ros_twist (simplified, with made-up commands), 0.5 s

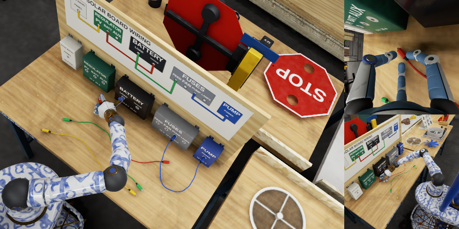R 643 109 26, 42 68 -61, -31 -52 -79, 25, tips 0 -20 146, 17 10 146, -18 10 146. Base. Camera -23 -411 1523, 49 12 -86, 55 -81 21

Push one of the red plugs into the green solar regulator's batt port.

twist: {linear: {x: 0.000, y: 0.004, z: -0.032}, angular: {x: 0.00, y: 0.00, z: 0.00}}
gripper: {position: 0.015}
thumb: {thumb_x: 0.000, thumb_y: 0.014, thumb_z: 0.001}
index: {index_x: -0.010, index_y: -0.008, index_z: 0.001}
middle: {middle_x: 0.012, middle_y: -0.006, middle_z: 0.000}
cmd_vel: {linear: {x: 0.000, y: 0.000}, angular: {z: 0.000}}
